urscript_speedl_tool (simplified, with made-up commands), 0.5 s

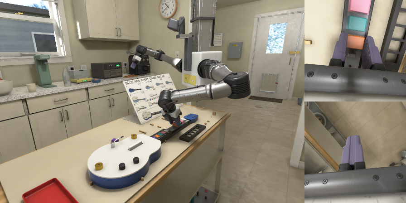R -183 103 1562, -50 85 -15, -35 -4 94, 0. L 117 368 876, 32 86 39, 76 0 -65, 29. Base. Camera 436, -1 27 96, 100 3 0

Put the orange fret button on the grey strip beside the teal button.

right: speedl(in_tool([0.000, 0.000, 0.000, 0.00, 0.00, 0.00]), a=5)
right: rq_move(255)
left: speedl(in_tool([-0.006, 0.000, 0.010, 0.00, 0.00, 0.00]), a=5)
left: rq_move(120)
set_base([0.000, 0.000, 0.000])
